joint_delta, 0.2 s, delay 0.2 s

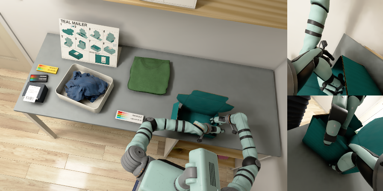R joints 59 36 -47 57 124 -85 -54, 557 -146 14, 0 5 -100, -9 99 5, 4, tips 13 32 103, 17 48 104, 3 50 104. L joints 60 15 -63 86 38 -43 22, 496 -162 67, 40 -24 -88, -26 89 -36, 32, tips 13 -9 94, 13 -71 96, 5 -36 62. Torso joints 246. Base. Camera -124 168 1496, 41 13 -90, 39 -92 5

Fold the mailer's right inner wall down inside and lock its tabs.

R499493500483501499490496t504518492i500490496m500496498 L485489491469478534485493t500494498i501506497m500500499 B500500500
